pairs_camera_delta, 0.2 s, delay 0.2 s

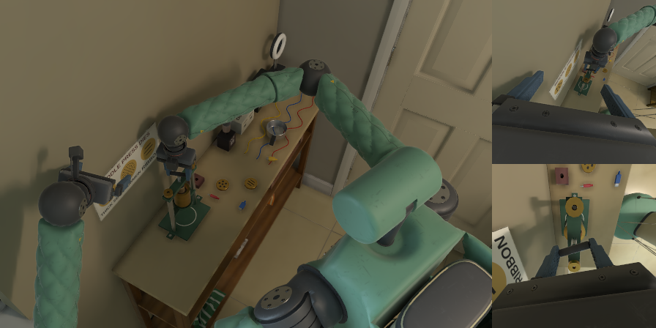R -214 31 1474, -4 60 80, 96 24 -13, 55. L -342 23 1107, 8 -26 96, 97 25 -1, 110. Camera 1467, 3 -60 -80

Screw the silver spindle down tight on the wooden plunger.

R: position x=+0 y=+0 z=+1 rotation rx=-0.8 ry=+13.3 rz=+17.5 grip=-11 | L: position x=+0 y=+0 z=+0 rotation rx=+0.0 ry=+0.1 rz=+0.0
